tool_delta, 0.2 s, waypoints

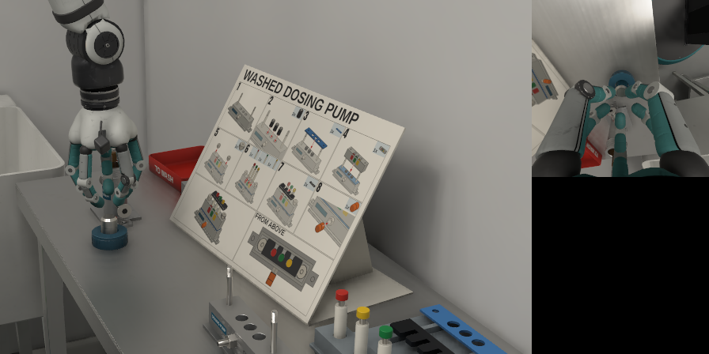R -244 533 1336, 3 100 2, -71 1 70, 37, tips 0 -26 146, 24 -8 147, 16 21 146, -16 22 147, -24 -7 146. Camera 621, 1 35 94, 100 -2 0

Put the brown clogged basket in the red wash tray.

R491509453501487508498t500501500i500500500m499499500r501499501l500500500
